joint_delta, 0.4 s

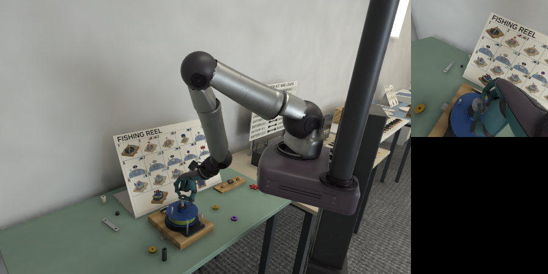R joints -35 67 -25 130 -3 -51 63, 434 55 134, 11 27 -96, 93 -38 0, 18, tips 17 23 107, 17 69 107, 6 44 66, -10 41 59, -22 40 54. Torso joints 939. Base. Camera 17 857 732, 36 -86 -35, -91 -41 6

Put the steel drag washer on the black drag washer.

R503522508487510491499498t500502499i501496499m500500500r500500499l501500500
